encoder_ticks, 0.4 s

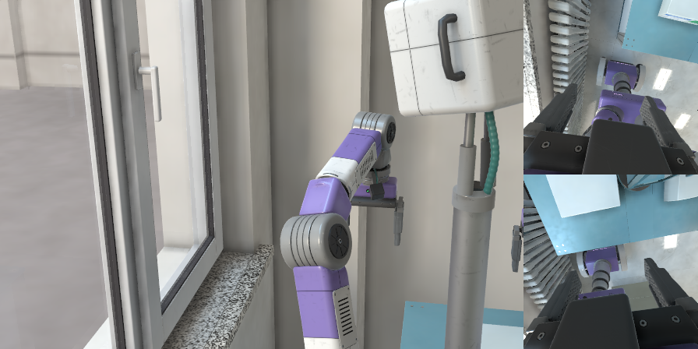R joints -2 26 20 64 -28 97 18, 484 -174 394, 0 0 -100, 0 -100 0, 94. L joints -30 10 -9 70 -18 107 17, 377 174 486, 0 0 -100, 0 -100 0, 94. Torso joints 276. Camera -1061 52 1153, 91 22 -35, 22 -97 -3
2024,2348,2272,2778,1735,3157,2258,94,1709,2160,1949,2843,1843,3265,2240,94,276

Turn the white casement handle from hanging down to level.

2026,2346,2271,2790,1736,3146,2259,94,1709,2157,1948,2856,1844,3256,2241,94,317
